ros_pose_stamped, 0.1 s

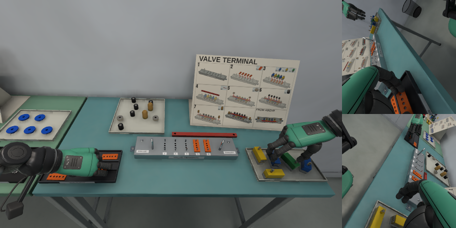R 393 -214 112, 0 -1 -100, 8 100 -1, 68, tips 15 5 124, 24 89 126, 6 89 125, -10 40 66, -21 39 60. L 385 378 35, 44 -1 -90, 0 100 -1, 38, tips 15 -20 124, 23 -70 125, 7 -75 126, -10 -42 59, -22 -41 53. Base. Camera 121 160 535, 73 -3 -68, -1 -100 4
right_pose: {position: {x: 0.3931, y: -0.2141, z: 0.1117}, orientation: {x: -0.041, y: -0.999, z: 0.004, w: 0.000}}
right_gripper: {position: 0.0684}
right_thumb: {thumb_x: 0.0152, thumb_y: 0.0052, thumb_z: 0.1243}
right_index: {index_x: 0.0235, index_y: 0.0887, index_z: 0.1255}
right_middle: {middle_x: 0.0059, middle_y: 0.0886, middle_z: 0.1253}
right_ring: {ring_x: -0.0099, ring_y: 0.0405, ring_z: 0.0660}
right_little: {little_x: -0.0213, little_y: 0.0391, little_z: 0.0596}
left_pose: {position: {x: 0.3852, y: 0.3776, z: 0.0351}, orientation: {x: -0.002, y: 0.975, z: -0.006, w: 0.223}}
left_gripper: {position: 0.0380}
left_thumb: {thumb_x: 0.0152, thumb_y: -0.0197, thumb_z: 0.1244}
left_index: {index_x: 0.0234, index_y: -0.0701, index_z: 0.1250}
left_middle: {middle_x: 0.0065, middle_y: -0.0753, middle_z: 0.1258}
left_ring: {ring_x: -0.0101, ring_y: -0.0416, ring_z: 0.0586}
left_little: {little_x: -0.0218, little_y: -0.0408, little_z: 0.0534}
base: {forward: 0.0000, left: 0.0000, turn_left: 0.000}

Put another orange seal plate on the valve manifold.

right_pose: {position: {x: 0.3931, y: -0.2140, z: 0.1116}, orientation: {x: -0.041, y: -0.999, z: 0.004, w: 0.000}}
right_thumb: {thumb_x: 0.0153, thumb_y: 0.0057, thumb_z: 0.1243}
right_index: {index_x: 0.0235, index_y: 0.0887, index_z: 0.1251}
right_middle: {middle_x: 0.0060, middle_y: 0.0883, middle_z: 0.1253}
right_ring: {ring_x: -0.0100, ring_y: 0.0409, ring_z: 0.0661}
right_little: {little_x: -0.0206, little_y: 0.0391, little_z: 0.0597}
left_pose: {position: {x: 0.3853, y: 0.3776, z: 0.0354}, orientation: {x: -0.002, y: 0.975, z: -0.007, w: 0.223}}
left_gripper: {position: 0.0223}
left_thumb: {thumb_x: 0.0152, thumb_y: -0.0222, thumb_z: 0.1239}
left_index: {index_x: 0.0234, index_y: -0.0706, index_z: 0.1245}
left_middle: {middle_x: 0.0066, middle_y: -0.0714, middle_z: 0.1248}
left_ring: {ring_x: -0.0103, ring_y: -0.0420, ring_z: 0.0572}
left_little: {little_x: -0.0217, little_y: -0.0418, little_z: 0.0516}
base: {forward: -0.0001, left: 0.0000, turn_left: 0.000}
